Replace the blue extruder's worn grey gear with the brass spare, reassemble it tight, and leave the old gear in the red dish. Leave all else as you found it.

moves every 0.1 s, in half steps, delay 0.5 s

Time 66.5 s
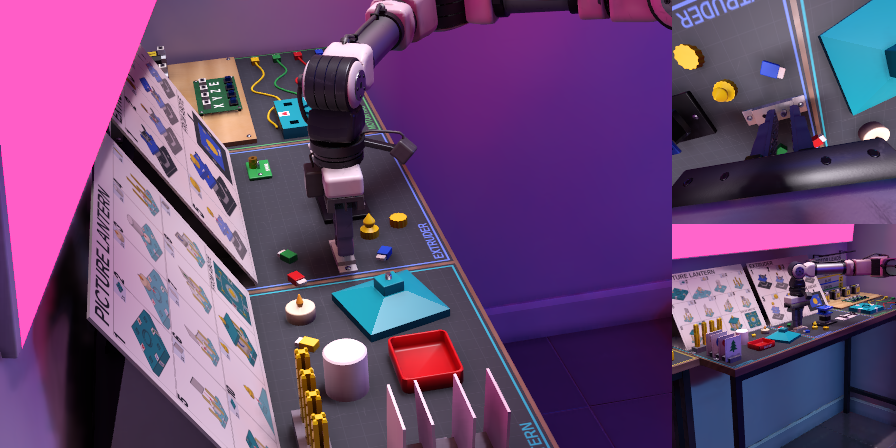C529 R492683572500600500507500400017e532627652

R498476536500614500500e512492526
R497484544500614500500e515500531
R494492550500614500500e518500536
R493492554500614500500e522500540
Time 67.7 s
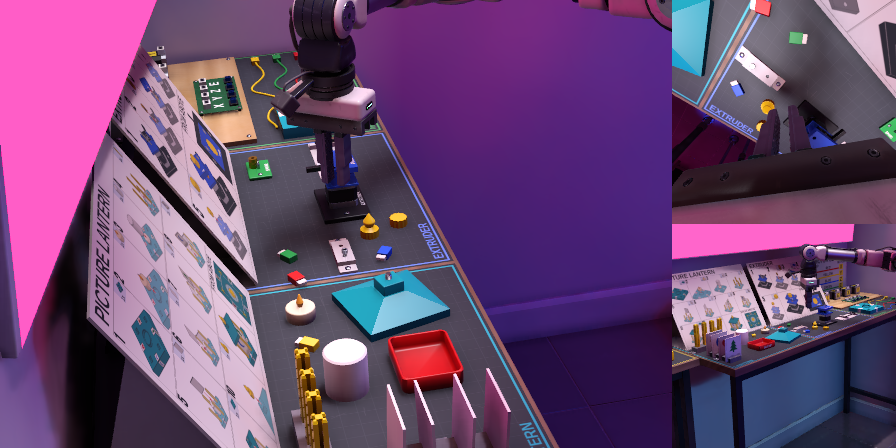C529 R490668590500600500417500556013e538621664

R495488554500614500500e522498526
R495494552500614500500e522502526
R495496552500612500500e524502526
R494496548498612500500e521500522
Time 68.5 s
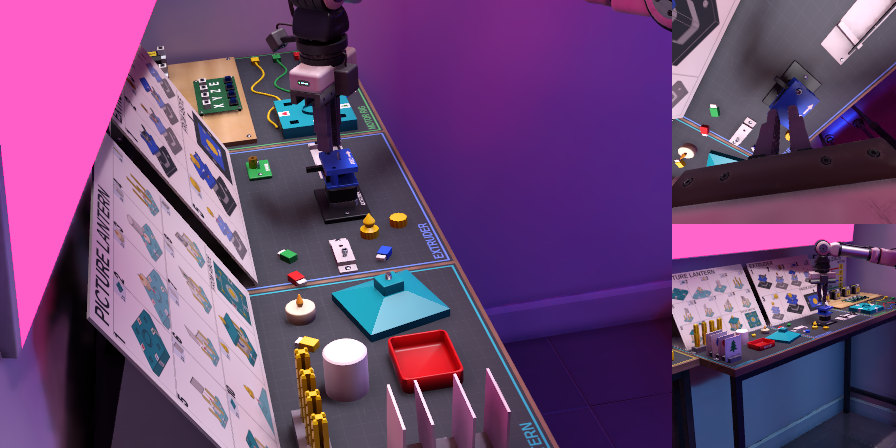C529 R488665611500600500556500583013e547621676

R500518500500518500500
R500514500
R500510500
hold
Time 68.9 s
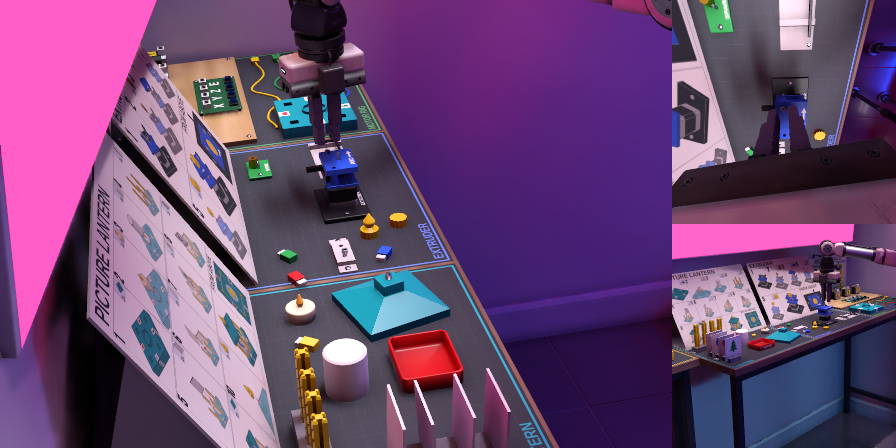C529 R488667618500600500595500530013e551622680

hold
hold
R500500500500500500487
hold
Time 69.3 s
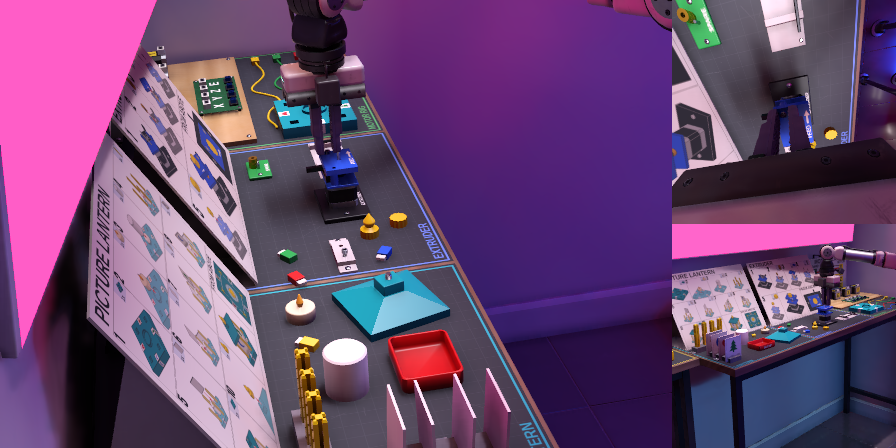C529 R488670618500600500598500518013e551624680

hold
hold
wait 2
R502500500500474500500
R502500500500430500500e502494502
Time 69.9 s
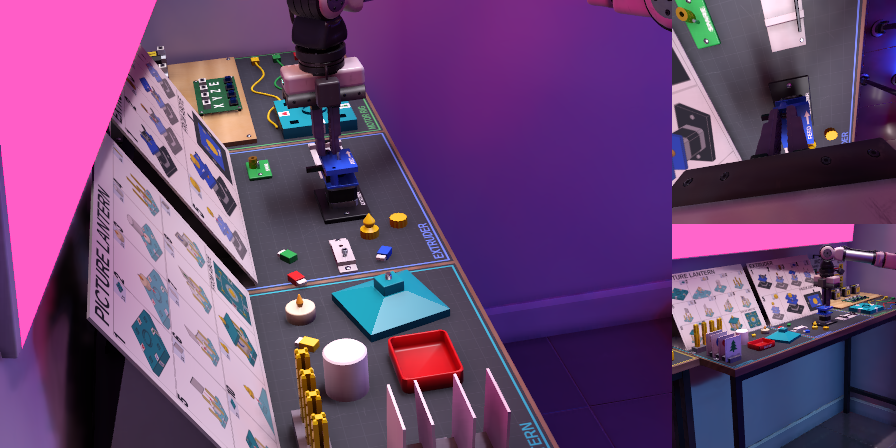C529 R488670617500600500598500519007e551625680

R502500500500394500500
R502500500502378500500
R502500500502376500500e502492502
R502500500502376498500
R502500502502376498500
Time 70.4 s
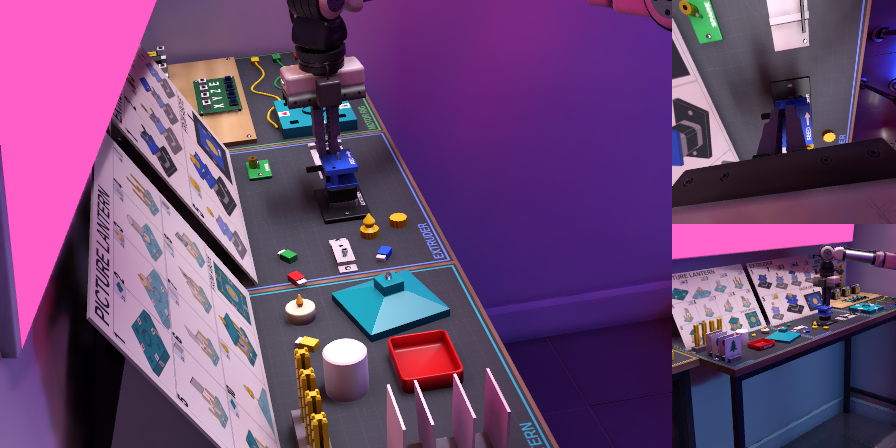C529 R488670617499600500596501529007e551625680

R502500502502376498500e502492502
R502500502500376500500
R502500502500376500500
R502500502502376500500e502492502
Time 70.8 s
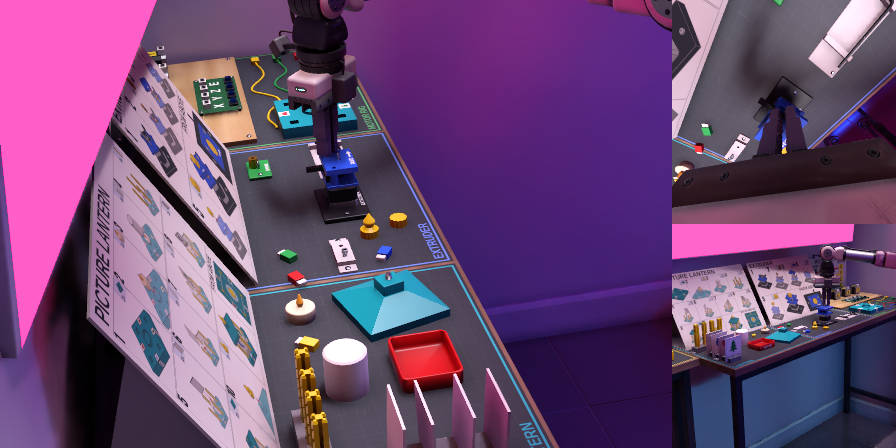C529 R488670617499600500544501590007e551624680

R502500502502378498500
R502500502502378500500
R502500502502376500500e502494502
R502500502502376500500
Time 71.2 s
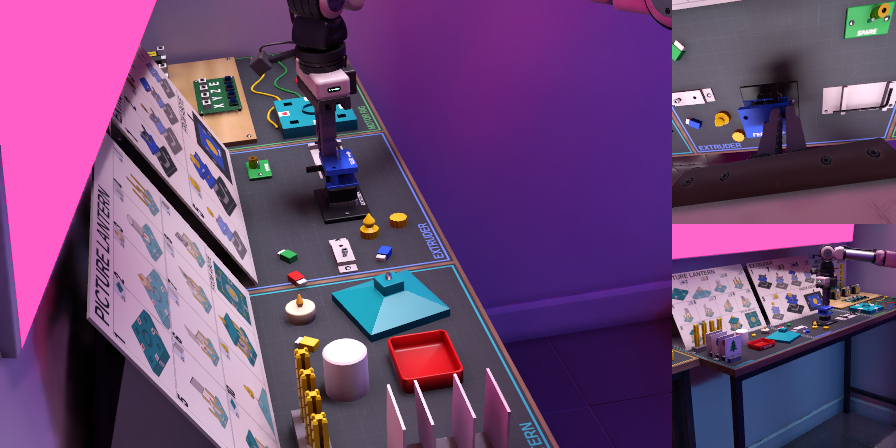C529 R488670617499600499462501593007e551623680

R502500502502376500500
R502500502502376500500e500496500
R502500502502376500500
R502500502502376500500e502490502
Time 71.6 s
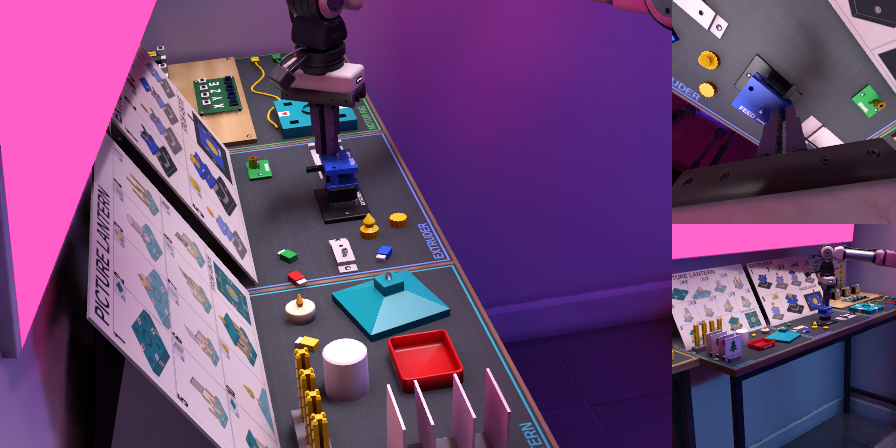C529 R488670617500600499406500534007e551622680

R502500502502376500500
R501500504502376500500
R501500504502376498500e500498500
R501500504502378498500
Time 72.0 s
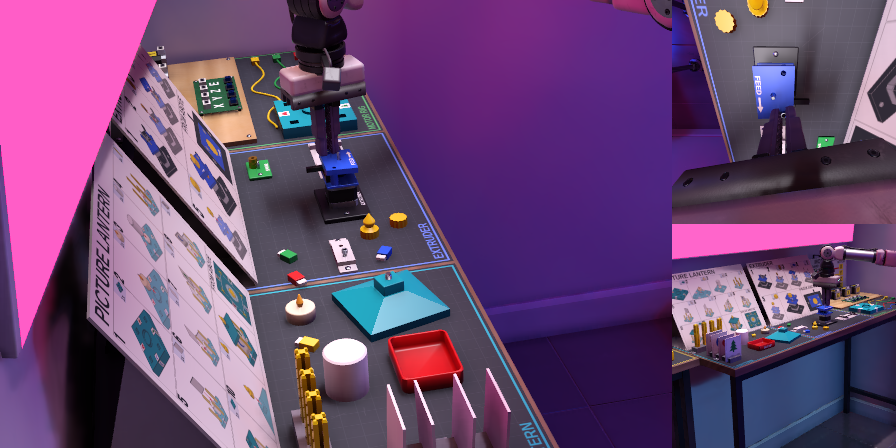C529 R488670617500600499412499452007e551622680

R501500504502378500500e502490502
R501500504502402500500
R501500504502446500500
hold
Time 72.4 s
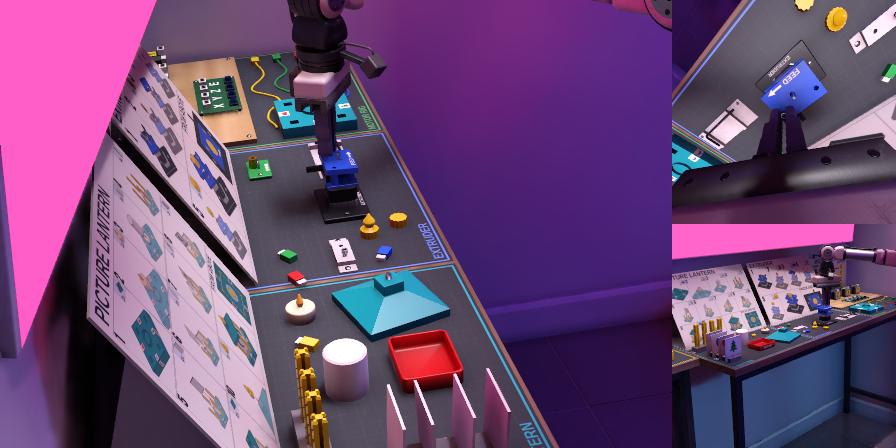C529 R488670617499600499478499402007e551621681

hold
hold
R501500504500500498510
R501500504500500498506
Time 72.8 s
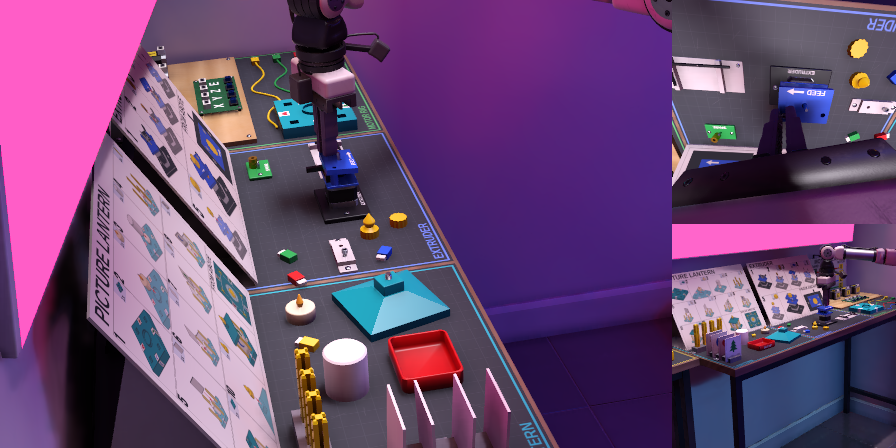C529 R488670617500600499549500413007e551620681

hold
hold
R501500504502500500500
hold
R500500498500526500500
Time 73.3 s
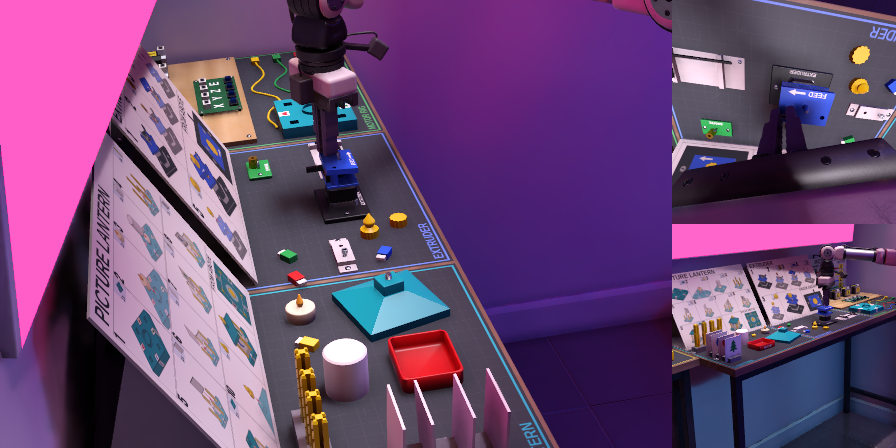C529 R488670617500600499551499414007e551620681

R500500498500572500500e500498500
R500500500500610500500
R500500500500624500500e500500500
R500502500498626500500
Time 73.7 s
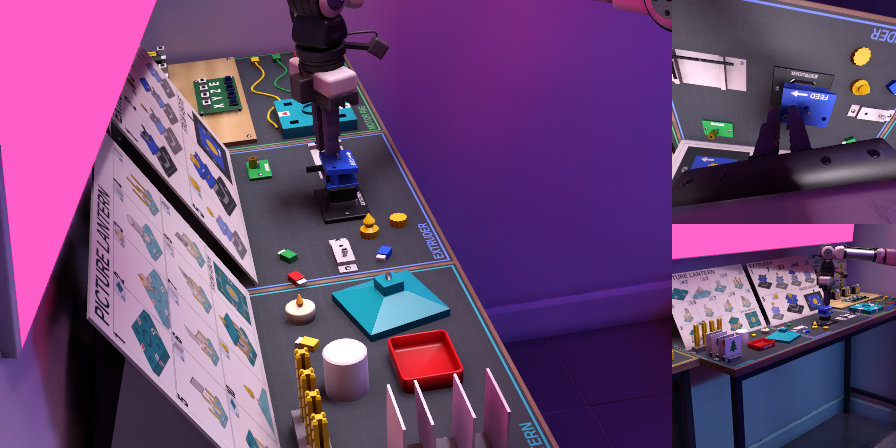C529 R488670618500600500551500414013e552620681

R500500500500626500500e500502500
R500500500500626500500
R500500500500626500500e500498500
R500500500498626500500
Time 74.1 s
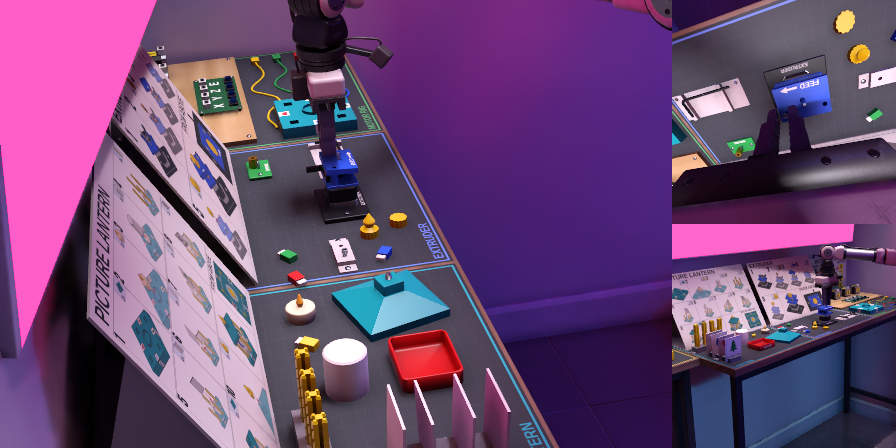C529 R488670618500600500501500400013e551620681

R500500500498628500500e500498500
R500500500498628500500
R500500500500626498500e500500500
R500500500500626498500
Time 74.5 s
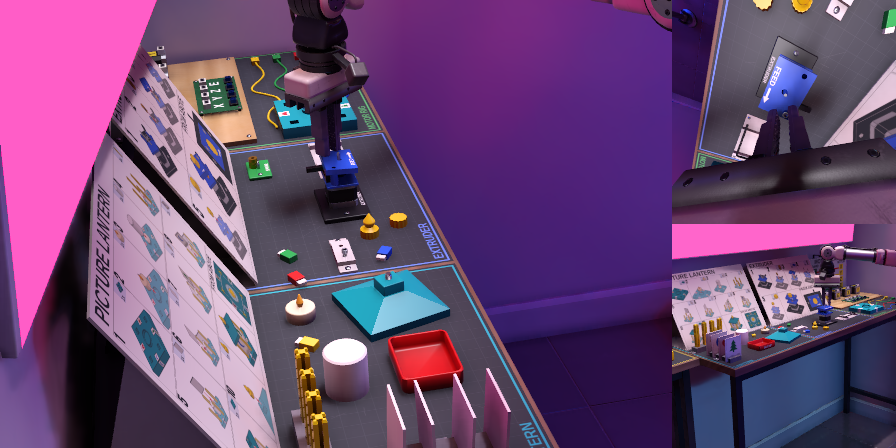C529 R488670618500600500424500434013e551621681

R500500500500626500500e500502500
R500500500500628500500
R500500500500628500500e500502500
R500500500498626500500
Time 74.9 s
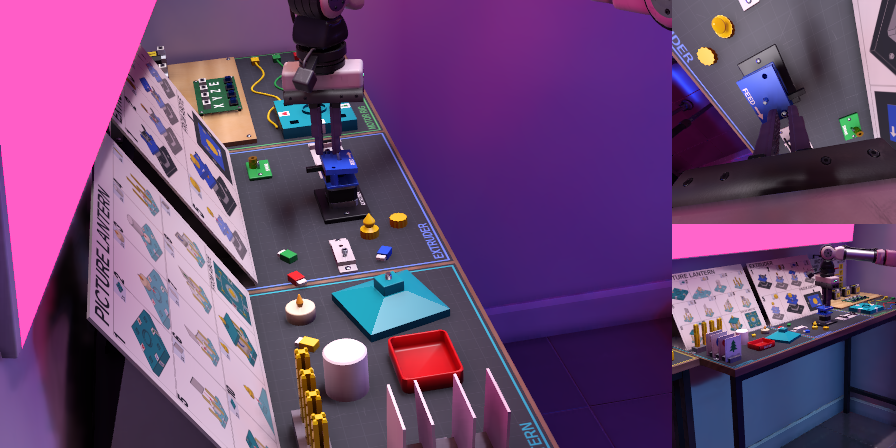C529 R488670618499600500401500516013e552621681

R500500500500626500500e500502500
R500500500500626500500
R500500500500626500500e500500500
R500500500498626500500
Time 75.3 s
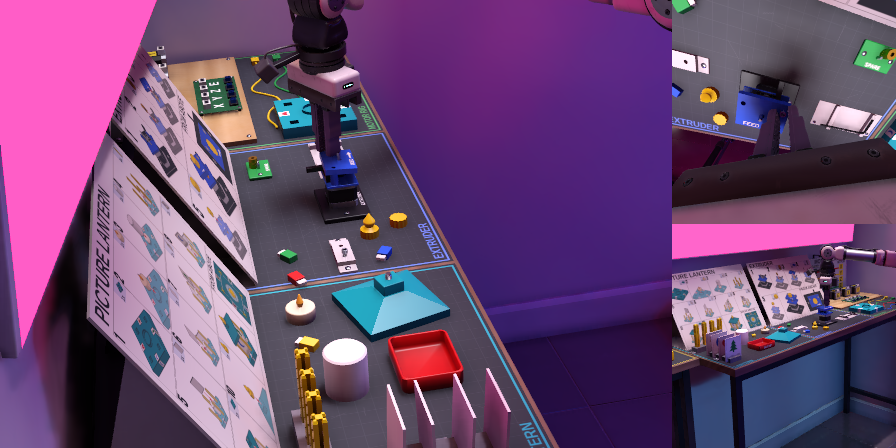C529 R488670618500600500449500586013e551622680

R500500502498628500500e498504498
R500500500500628500500
R500500500500626500500e500502500
R500500498500600500500
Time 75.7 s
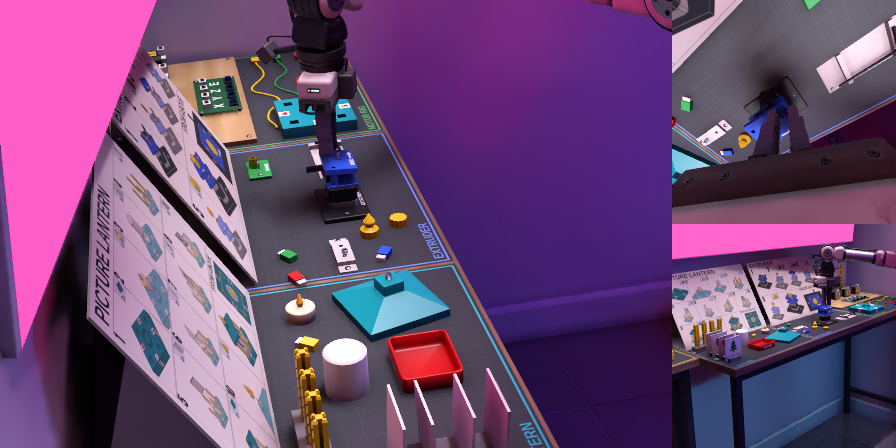C529 R488670618500600500533500594013e551623680

R500500500500554500500
hold
R500500500500502500500
hold
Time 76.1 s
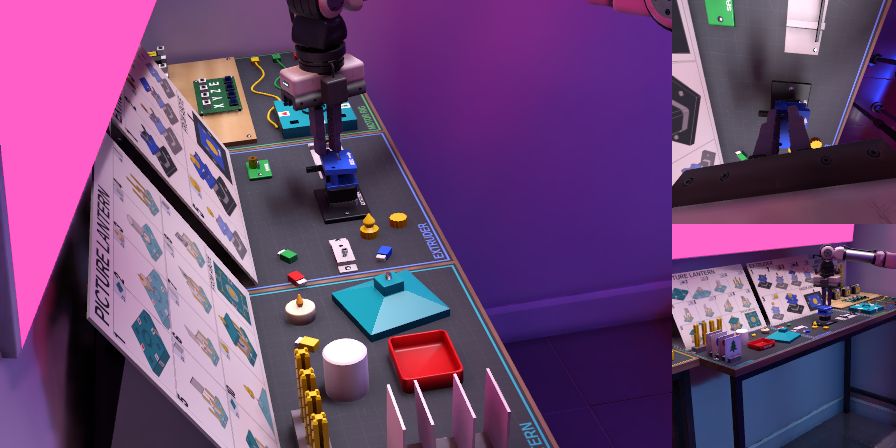C529 R488670618500600500594500535013e551624680

hold
R500500500500500500487
hold
hold
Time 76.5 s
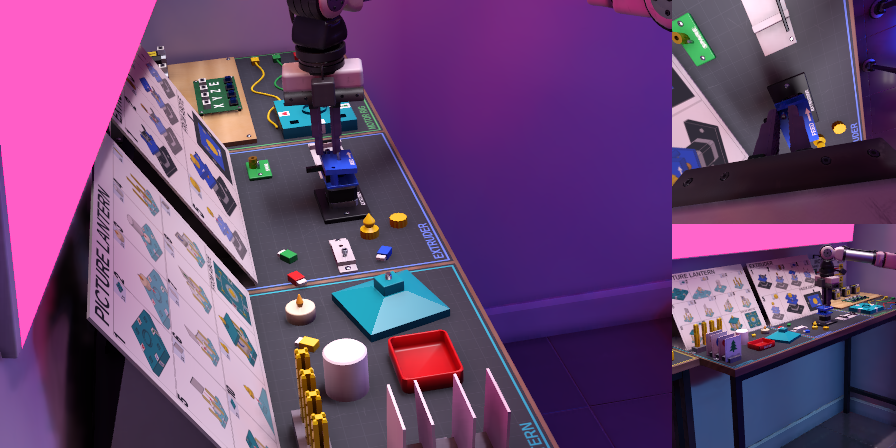C529 R488670618500600500600500501013e551625680

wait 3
R502500500500492500500
R502500500500450500500
R502500500500406500500e502494502
R502500500500378500500
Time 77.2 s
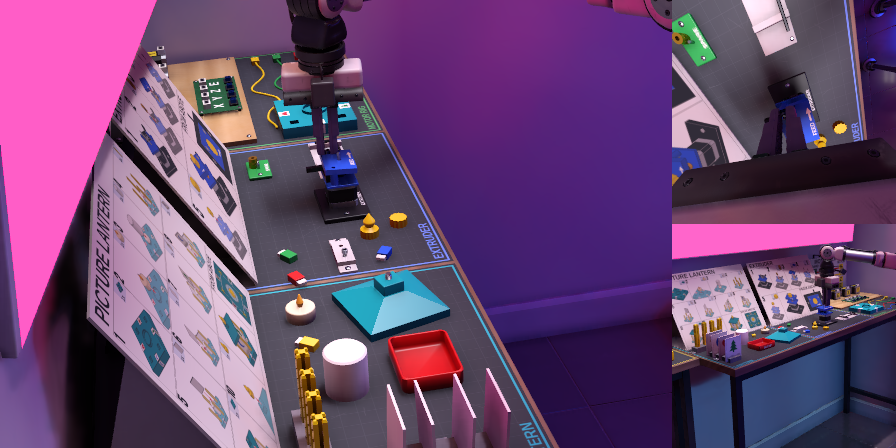C529 R488670618500600500600500501007e551625680

R504500501500372498500e502492502
R504500501502372498500
R504500501502372498500e502492502
R506500501502372498500
R506500503502372498500e502492502
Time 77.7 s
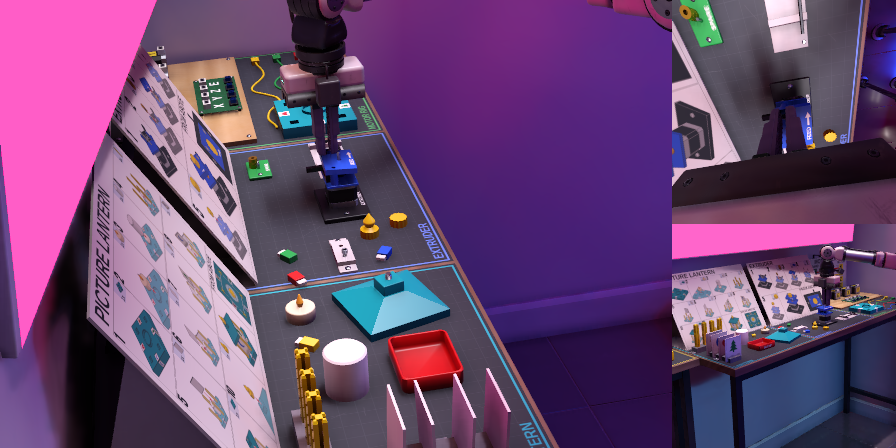C529 R487670618499600500595501531007e551624680

R506500503502372498500
R506500503502372498500e502492502
R505500505502372498500
R505500505502372498500e502492502
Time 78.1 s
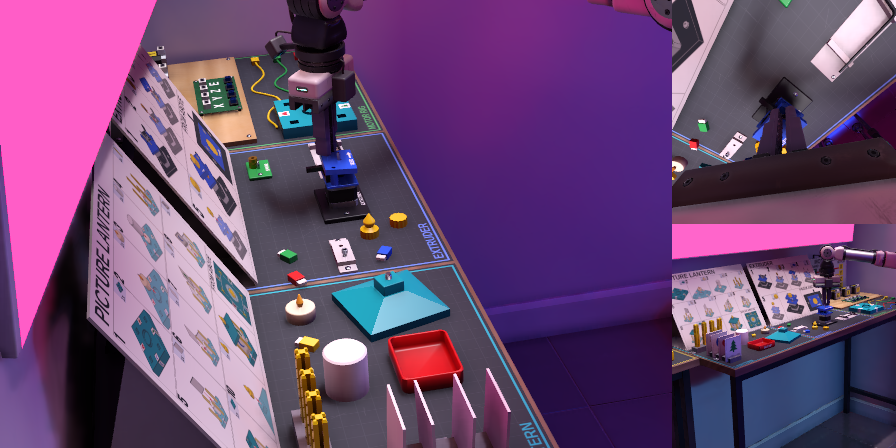C529 R487670618499600500538501593007e551623680

R505500505504372499500
R505500507504372499500e502492502
R505500507504372499500
R505500507502372498500e502490502
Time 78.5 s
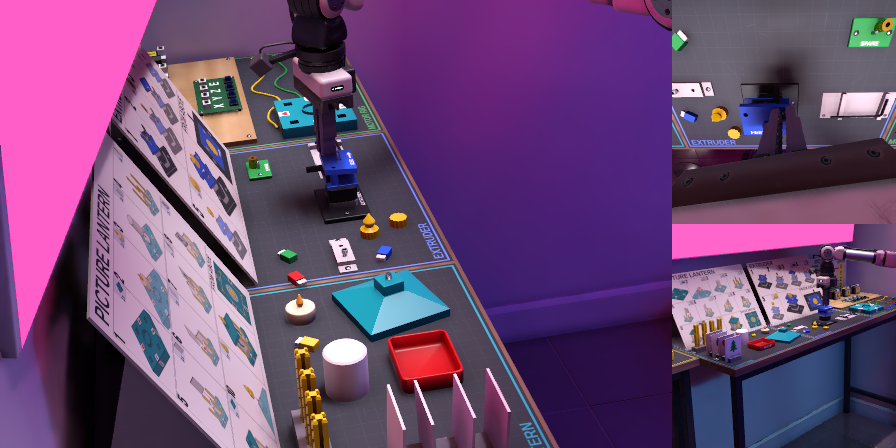C529 R487670617499600499453500588007e551623680

R503500507502372500500
R503500507502372500500e502490502
R503500507504372501500
R503500507504372501500
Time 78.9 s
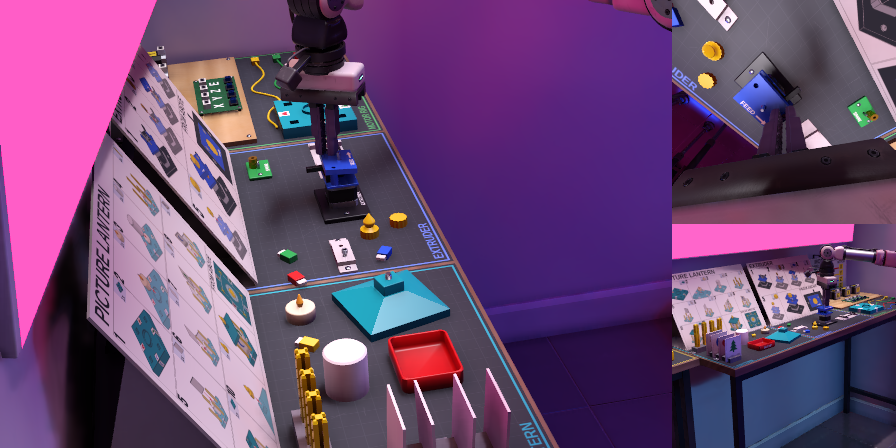C529 R487670617499600499402500521007e551622680

R501500506504372501500e500494500
R501500506502372500500
R501500506502372500500e502490502
R501500504502380500500
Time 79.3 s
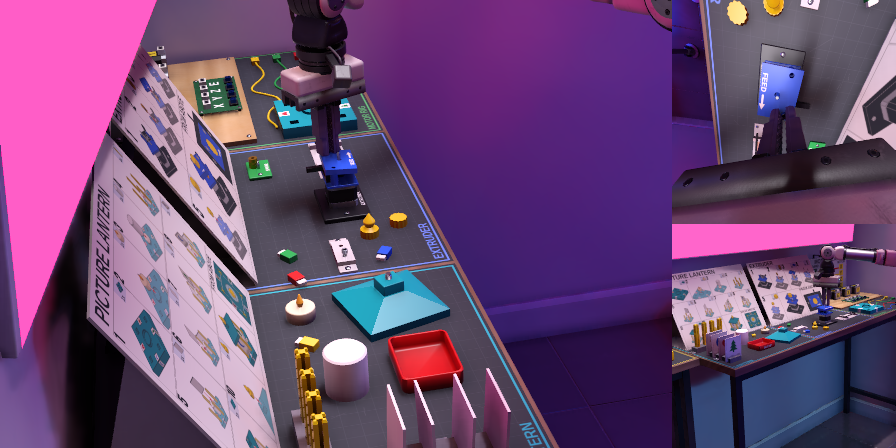C529 R488670617500600499421499438007e551621681

R501500504502422500500
R501500504502466500500
hold
hold
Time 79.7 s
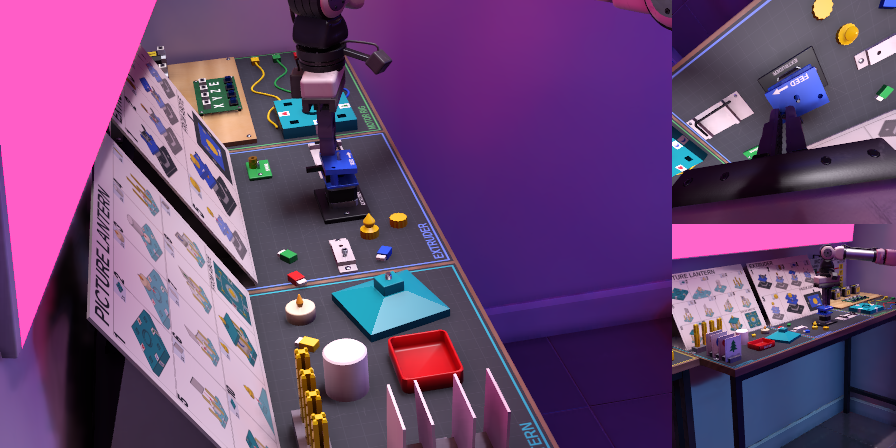C529 R488670617500600499497499400007e551620681

R502500502502500498510
R502500502502500498506
hold
hold
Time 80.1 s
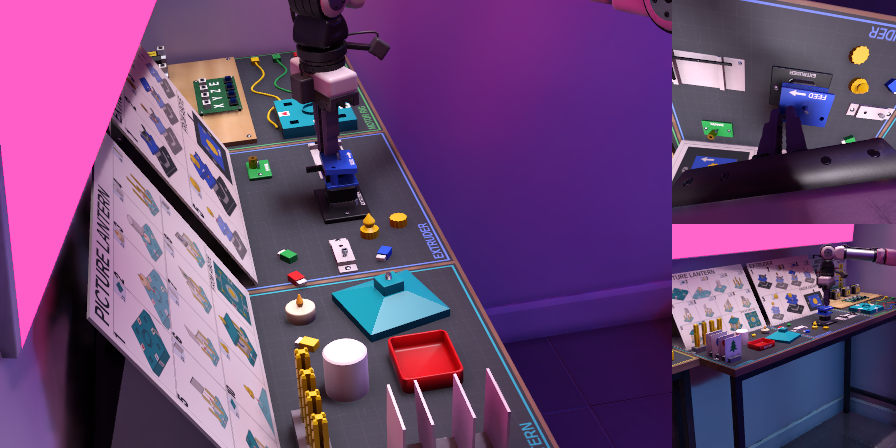C529 R488670618499600499551500414007e552620681

R500500502500508500500
R500500500500548500500e500496500
R500500500500592500500
R500500500500620500500e500498500
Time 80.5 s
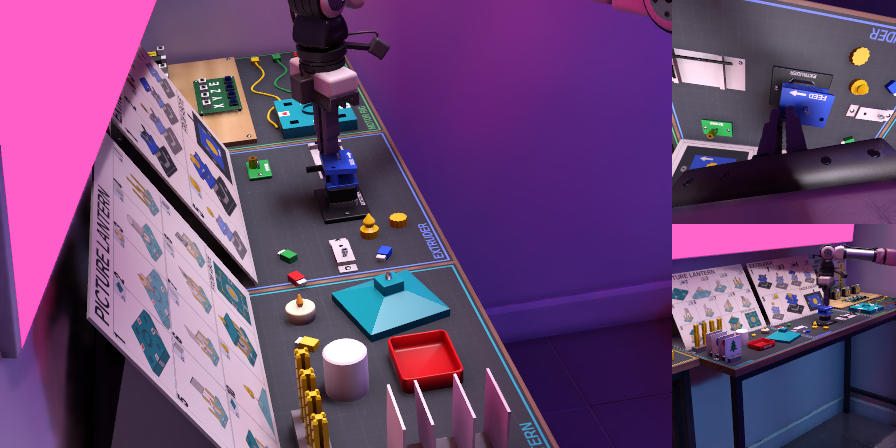C529 R488670618500600500551500414007e551620681

R500502500498626500500
R500500500500628500500e500502500
R500500500500626500500
R498500502500626500500e500500500
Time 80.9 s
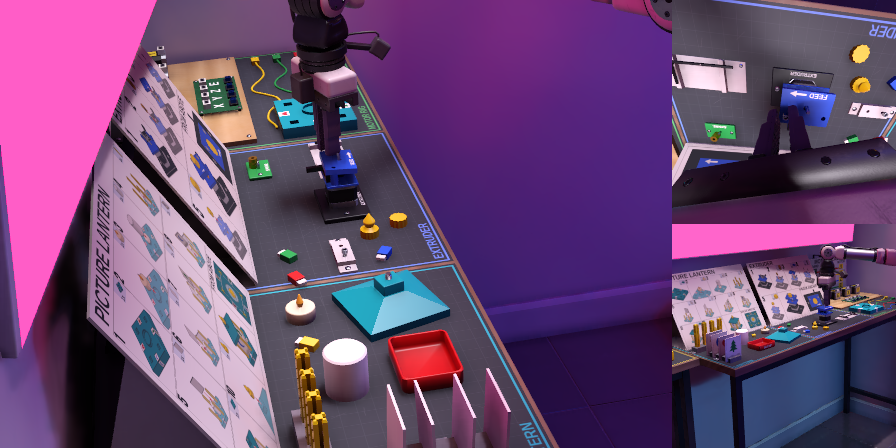C529 R488670618500600500541500409013e552620681

R500500502500626500500
R500500502500628500500e500498500
R500500500500628500500
R500500500500626500500e500500500
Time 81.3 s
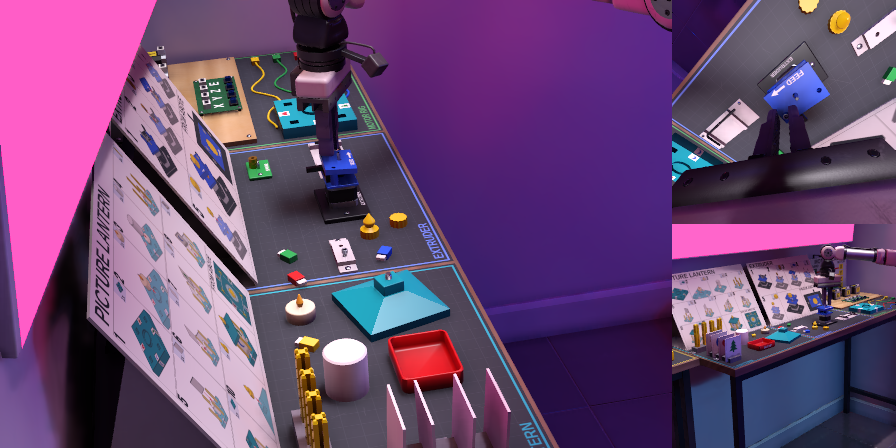C529 R488670618500600500459500409013e552621681

R500500498498626500500
R500500498498626500500e500500500
R500500500500628500500
R500500500500626498500
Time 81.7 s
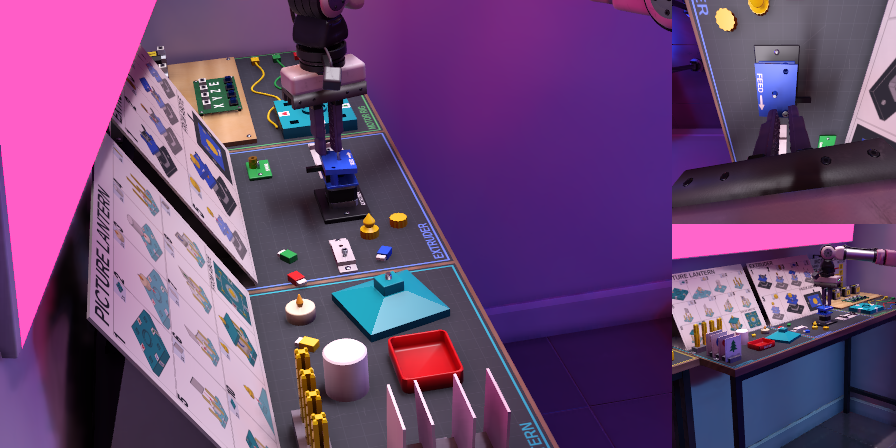C529 R488670618500600500404500473013e551621681

R500500500498626500500e498506498
R500500500498626500500
R500500502500628500500e500500500
R500500500500628500500
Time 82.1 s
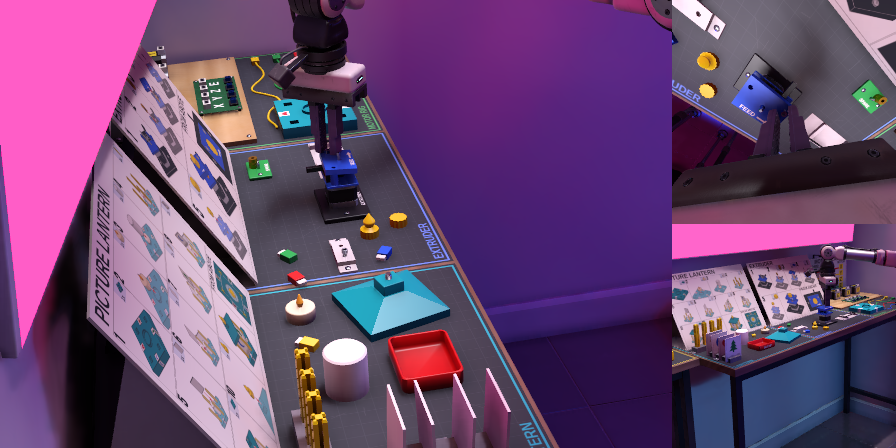C529 R488670618500600500417500556013e552622681

R498500500500626500500e500502500
R498500500500626500500
R500500500500626500500e500502500
R500500500498628500500
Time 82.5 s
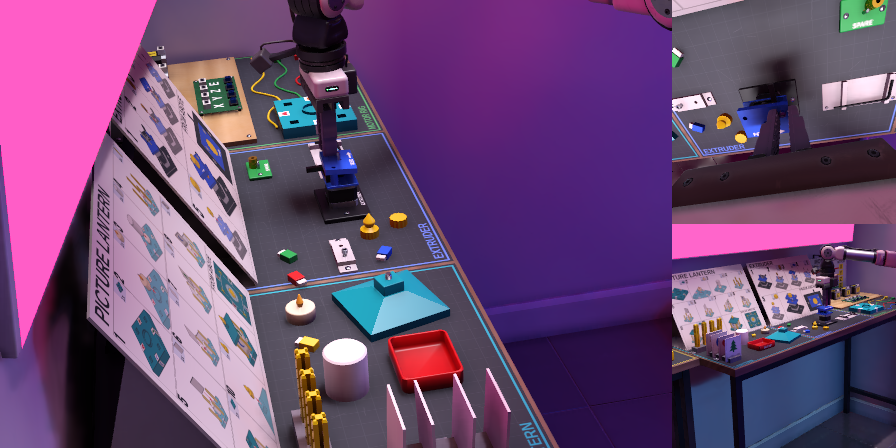C529 R488670618500600500490500599013e551623681

R500500500498620500500e500502500
R500500500500578500500
R500500500500532500500
hold
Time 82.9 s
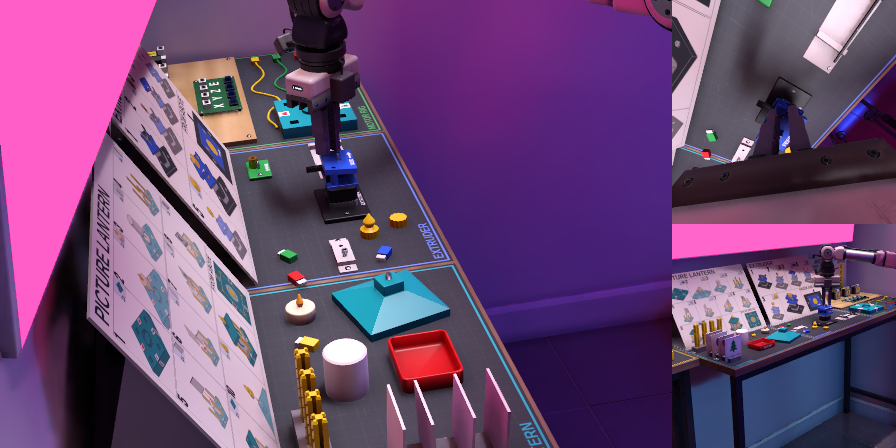C529 R488670618500600500570500572013e551624680

hold
hold
R500500500500500500487
hold
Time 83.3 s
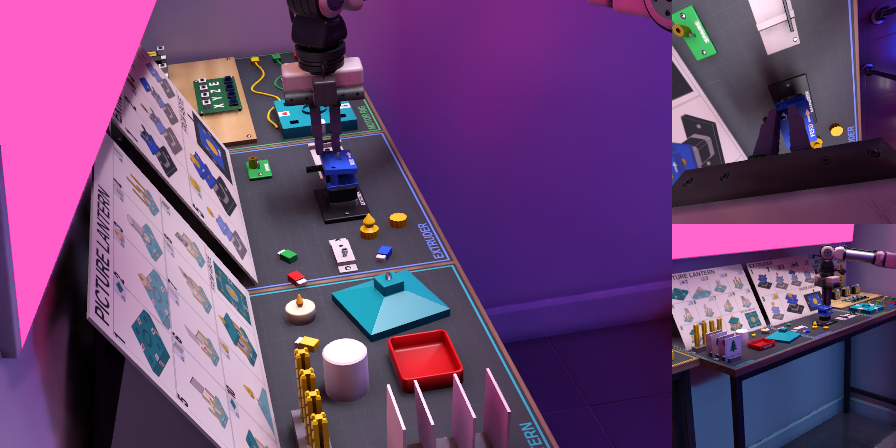C529 R488670618500600500600500504013e551624680

hold
hold
hold
hold
R502500500500474500500
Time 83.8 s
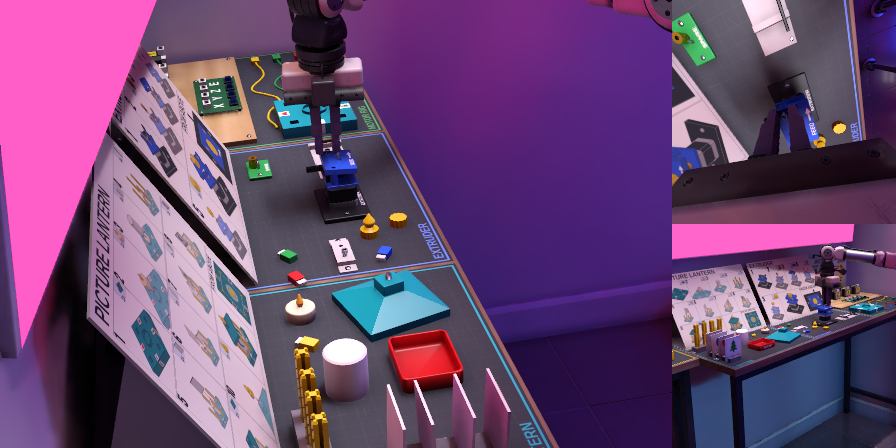C529 R488670618500600500600500501013e551624680

R502500500500428500500
R502500500502390500500e500496500
R502500500502374500500
R504500501502372498500e502488502
R504500501500372498500
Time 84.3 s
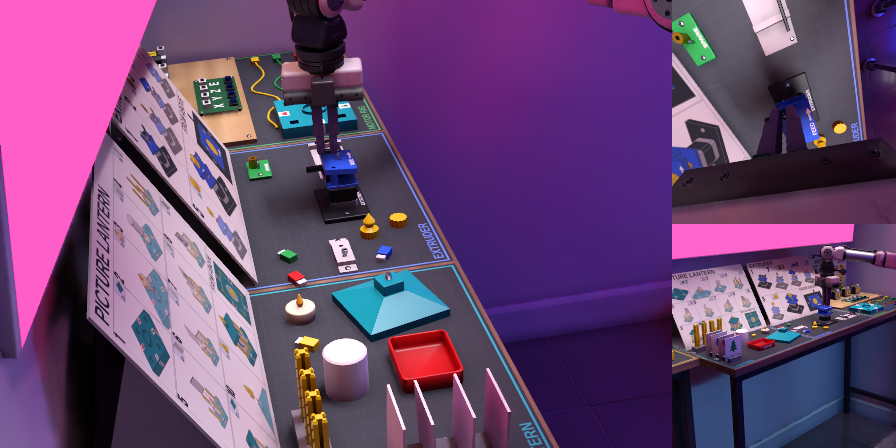C529 R488670618500600500600500501007e551624680

R506500501502372498500e502492502
R506500501502372498500
R506500503502372498500e502492502
R506500503503372496500
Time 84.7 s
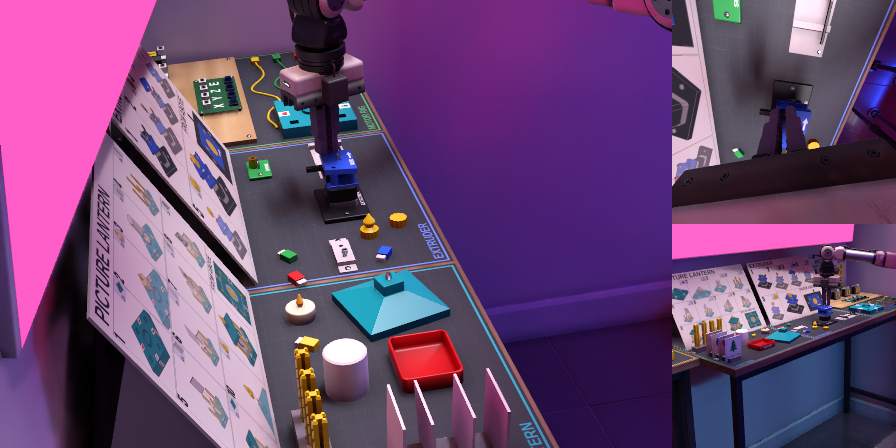C529 R487670618499600500580501560007e551624680

R507500505502372498500e502492502
R507500505502372498500e502494502
R505500505504372499500e502494502
R505500507504372499500
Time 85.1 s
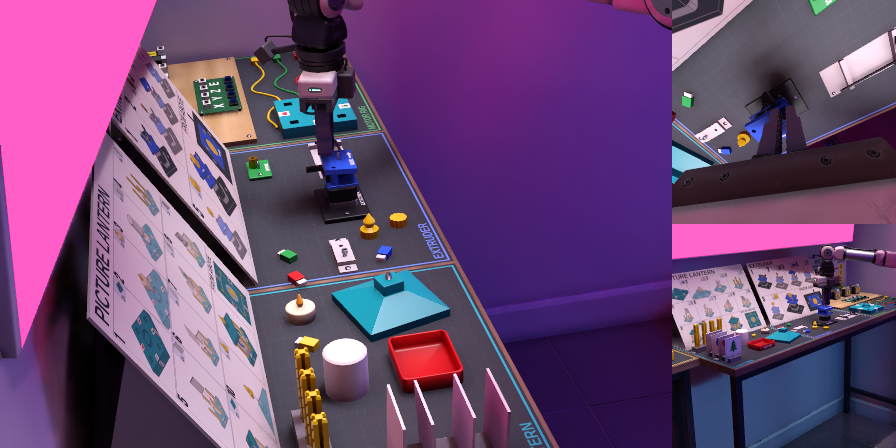C529 R487670617498600499506501600007e551623680

R505500507504372499500e502492502
R505500507502372498500
R505500507504372499500e502492502
R503500507504372501500
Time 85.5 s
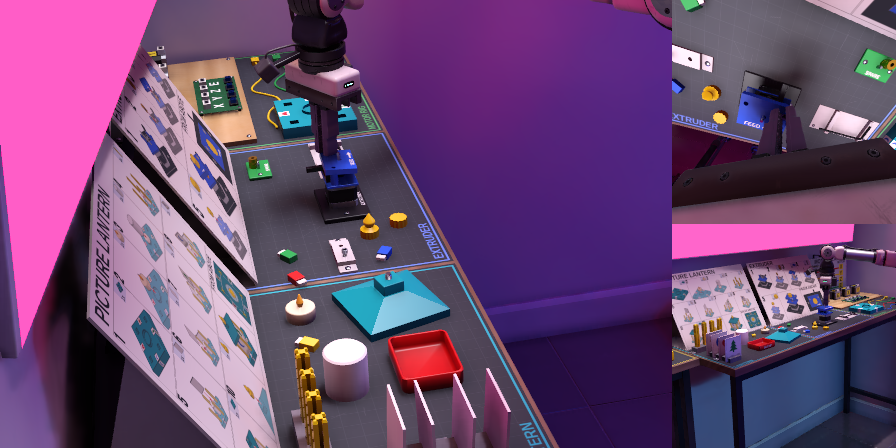C529 R487670617499600498427500569007e551622681

R503500507504372501500e502490502
R503500507502372500500
R501500506502374500500e502490502
R501500506502374500500
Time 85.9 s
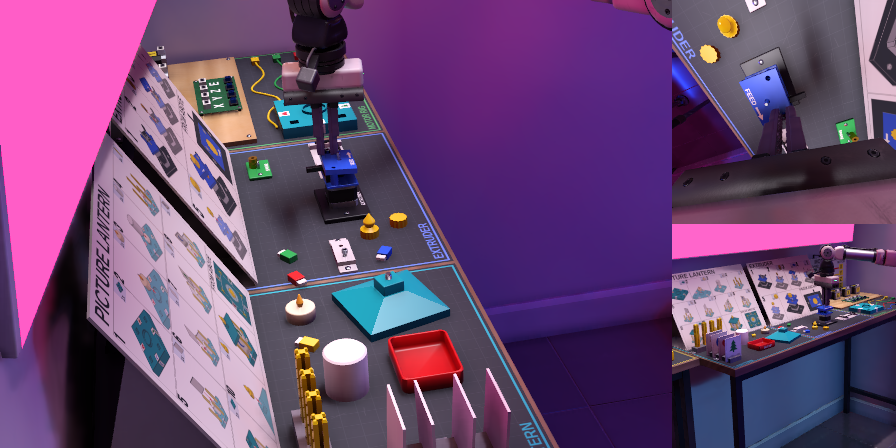C529 R488670617499600499401499488007e551621681

R501500506502372500500
R501500506502372500500e500496500
R501500504502398500500
R501500504502444500500
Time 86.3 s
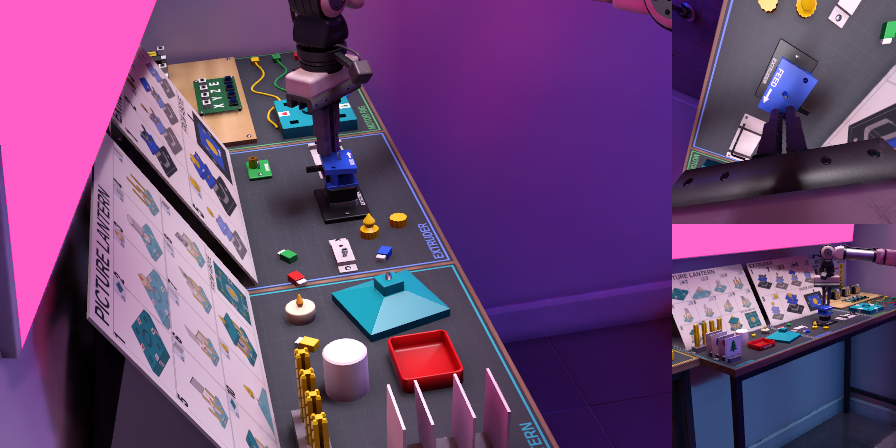C529 R488670617499600499446499416007e551621681

hold
hold
hold
R502500502502500500510
